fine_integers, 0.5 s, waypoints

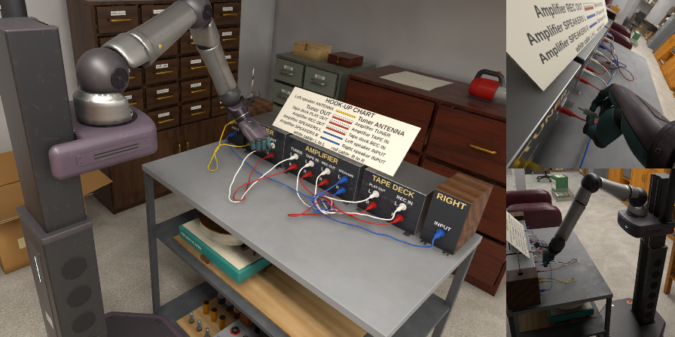R 640 24 68, 26 0 -97, 0 -100 0, 0, tips 18 37 106, 18 57 108, 7 45 63, -11 43 55, -22 42 51. Base. Camera -349 -902 697, 64 62 -46, 72 -69 6
63977,2434,6798,-31127,71,-4038,0,1814,3692,10563,1845,5697,10774,664,4471,6314,-1053,4254,5541,-2224,4225,5064,0,0,0

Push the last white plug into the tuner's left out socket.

65247,2540,6687,-31143,46,-3931,0,1936,5155,9698,2189,4201,9835,666,4480,6317,-1028,4242,5551,-2163,4175,5095,-4,2,0
